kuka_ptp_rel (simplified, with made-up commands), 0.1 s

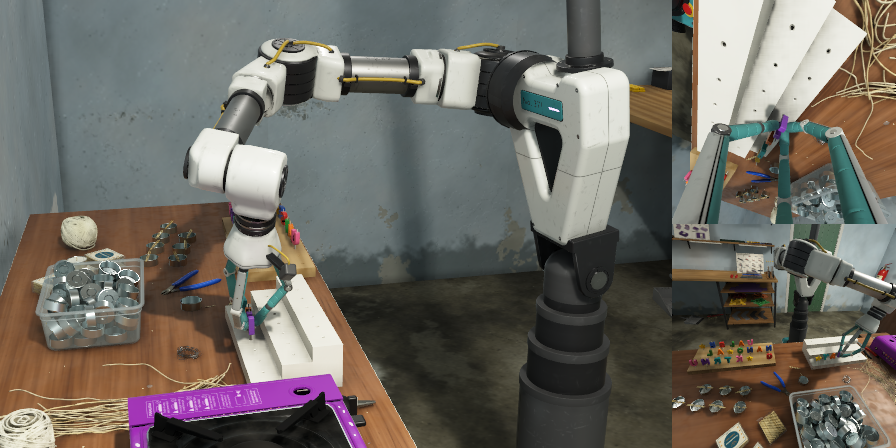R joints 104 14 -108 77 -91 96 -112, 578 -64 58, -1 -38 -92, 99 -11 3, 4, tips 0 -15 199, 5 3 199, -4 3 199. Torso joints 253. Base. Camera 894 1190 647, -33 -89 -31, -94 35 0

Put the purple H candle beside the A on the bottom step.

GRIP(5.3)
